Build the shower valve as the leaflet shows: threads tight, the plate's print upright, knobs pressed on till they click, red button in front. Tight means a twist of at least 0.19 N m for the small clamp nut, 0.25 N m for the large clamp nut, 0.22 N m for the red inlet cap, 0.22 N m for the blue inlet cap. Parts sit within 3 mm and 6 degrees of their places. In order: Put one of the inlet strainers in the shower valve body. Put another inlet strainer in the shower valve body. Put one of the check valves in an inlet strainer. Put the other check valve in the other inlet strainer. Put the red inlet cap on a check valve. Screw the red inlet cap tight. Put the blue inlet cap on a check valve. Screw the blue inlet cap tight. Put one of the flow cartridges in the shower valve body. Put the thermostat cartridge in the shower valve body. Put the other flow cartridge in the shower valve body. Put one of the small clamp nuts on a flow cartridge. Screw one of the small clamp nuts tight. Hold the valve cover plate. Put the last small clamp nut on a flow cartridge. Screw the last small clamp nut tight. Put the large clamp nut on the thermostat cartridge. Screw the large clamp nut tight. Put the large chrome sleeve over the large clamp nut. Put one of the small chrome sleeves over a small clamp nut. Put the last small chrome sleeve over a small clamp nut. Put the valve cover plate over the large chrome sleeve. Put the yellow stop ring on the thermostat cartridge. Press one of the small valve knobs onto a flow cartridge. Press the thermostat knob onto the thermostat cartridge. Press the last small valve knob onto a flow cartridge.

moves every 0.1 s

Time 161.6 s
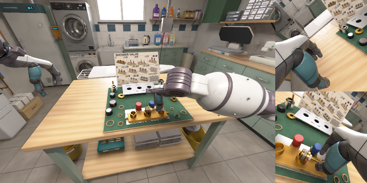C533 R527595360500600507497493600014t522534653i523583655m509554592e639563302 L396562355500600500500500400075t521489654i530395655m506394654e339562245 E490533

R500511500
R500509500500501500500
R500509500
R500507500
hold
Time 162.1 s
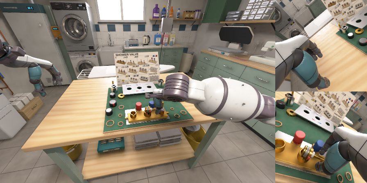C533 R527600360500600506498494600014t522534653i523583655m509554592e639565301 L396562355500600500500500400075t521489654i530395655m506394654e339562245 E490533

hold
Rt500503500i501497500
Rt500505500i501494500
Rt500505500
Rt499504500i500494500
Rt499504500i500495500
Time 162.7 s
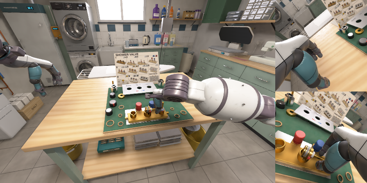C533 R527600360500600506498494600006t522539653i524577655m509554592e639565301 L396562355500600500500500400075t521489654i530395655m506394654e339562245 E490533

Rt500504500i501495500
Rt500504500i501494500
Rt501504500i501494500
Rt501500500i500498500
Rt500503499i500496498m500500499
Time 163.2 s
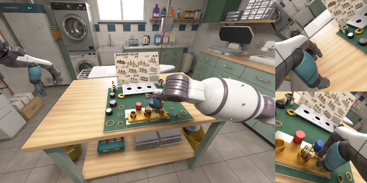C533 R527600360500600506498494600000t521542654i524571656m509554592e639565301 L396562355500600500500500400075t521489654i530395655m506394654e339562245 E490533

Rt500505498i500495497m500500496
Rt500507498i501494498
Rm500500496
Rm500500496
Rt500505499m500500496
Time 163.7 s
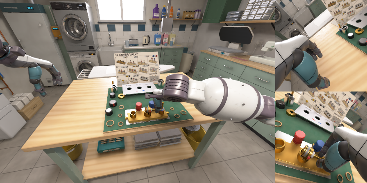C533 R527600360500600506498494600000t521543653i524571655m509554587e639565301 L396562355500600500500500400075t521489654i530395655m506394654e339562245 E490533

R499498500m500500496
R499493500
R498488500e498492504
R497486499
R496485499
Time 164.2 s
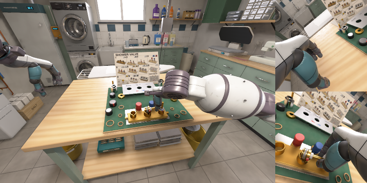C533 R526596360500600506498494600000t521543653i524571655m509555583e638563302 L396562355500600500500500400075t521489654i530395655m506394654e339562245 E490533

R495486500
R493487500
R492489500
R491489500
R491489499
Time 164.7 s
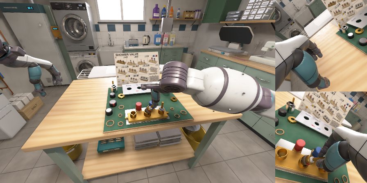C533 R522589360500600506498494600000t521543653i524570655m509554583e634561307 L396562355500600500500500400075t521489654i530395655m506394654e340562245 E490533

R491489499
R491488499
R491488499
R491488499
R492488499
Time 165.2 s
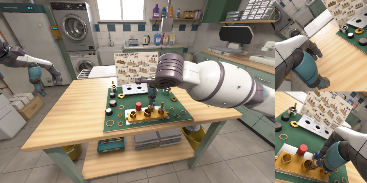C533 R517583359500600506498494600000t521546652i525567654m509554583e629560311 L396562355500600500500500400075t521489654i530395655m506394654e339562245 E490533

R493489499e493492507
R494491500t500497501i499504501m500500503
R503504500t500500501i500501501m499500510
R505507500t500502501i500499501
Rt500504500
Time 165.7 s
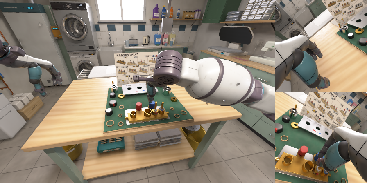C533 R517581359500600506498494600000t521546653i525568655m508554591e628559312 L396562355500600500500500400075t521489654i530395655m506394654e340562245 E490533

Rt500505500i500497500
Rt500503499i500497499m500500499
Rt501505498i501495498m501500496
R501500500500498500500t501503499i501496499
R504501501500495500500t500496500i499505500m500500499
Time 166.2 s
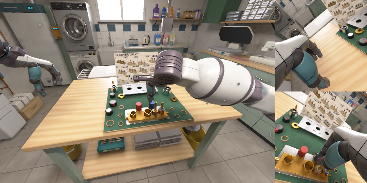C533 R517581359500600506497494600000t521549653i525566655m509555590e629558312 L396562355500600500500500400075t521489654i530395655m506394654e340562245 E490533

R508501501501492500500t500486500i498517501m500500502
R510501501501488500500t500483500i498518500m500500503
R511501502500485501500
R512501502500484501500
R512502502501484501500
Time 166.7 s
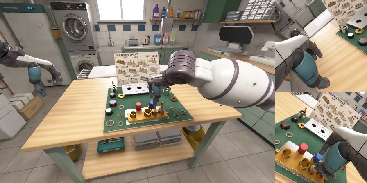C533 R522582360498600507474493596016t521532653i523583655m509554592e639558303 L396562355500600500500500400075t521489654i530395655m506394654e339562245 E490533

R510503502500486501500
R508506501500489501500
R506510501500493501500
R504515500
R501517500500499500500
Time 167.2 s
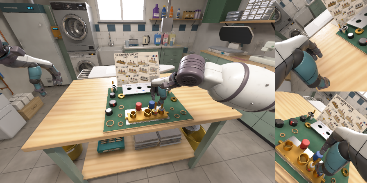C533 R525586361496600507458492590017t521531653i523584655m509554592e646559295 L396562355500600500500500400075t521489654i530395655m506394654e339562245 E490533

R500517500
R500515500
R500513500
R500512500
R500509500
